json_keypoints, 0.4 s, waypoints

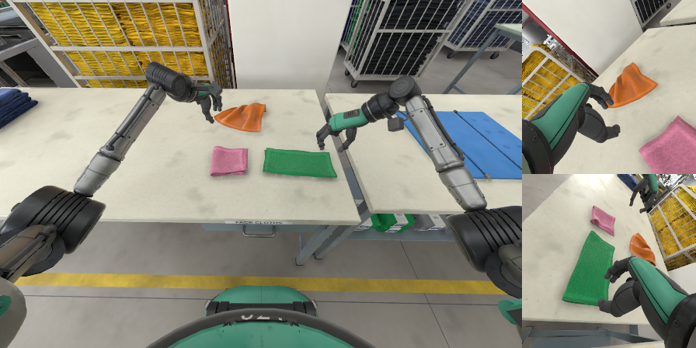R 560 -233 883, 0 1 -100, 30 95 1, 42, tips 15 18 124, 23 76 125, 6 75 125, -10 40 66, -21 39 60. L 669 162 936, 19 -5 -98, -96 21 -19, 42, tips 15 -18 124, 24 -75 125, 6 -75 125, -10 -40 66, -22 -39 59. Base. Head 0 45. Camera 137 0 1282, 61 0 -79, 0 -100 0
{"right": {"points": [560.2, -234.9, 1002.5, 551.1, -262.8, 882.1, 569.9, -203.5, 883.0], "thumb": [15.0, 18.3, 124.1], "index": [23.5, 75.7, 124.9], "middle": [6.1, 75.3, 124.9], "ring": [-9.6, 40.4, 66.1], "little": [-21.3, 39.0, 59.7]}, "left": {"points": [646.8, 167.7, 1053.5, 639.6, 168.5, 929.8, 698.9, 155.3, 941.8], "thumb": [15.0, -18.3, 124.3], "index": [23.8, -75.1, 125.0], "middle": [5.9, -75.3, 125.4], "ring": [-10.0, -40.4, 65.8], "little": [-21.6, -38.9, 59.2]}, "base": [0.0, 0.0, 0.000], "head": [0.001, 0.779]}

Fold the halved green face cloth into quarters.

{"right": {"points": [552.4, -231.1, 985.5, 549.7, -260.3, 865.0, 555.3, -198.3, 865.9], "thumb": [14.9, 18.4, 124.1], "index": [23.5, 76.0, 124.9], "middle": [6.3, 75.8, 125.0], "ring": [-9.7, 40.5, 65.5], "little": [-21.1, 39.0, 59.7]}, "left": {"points": [648.5, 214.7, 1054.9, 648.8, 213.9, 931.0, 707.8, 203.3, 946.7], "thumb": [15.0, -18.4, 123.8], "index": [23.9, -75.0, 124.9], "middle": [5.7, -76.0, 125.6], "ring": [-10.0, -40.4, 65.5], "little": [-20.8, -39.7, 58.5]}, "base": [0.0, -0.2, 0.000]}
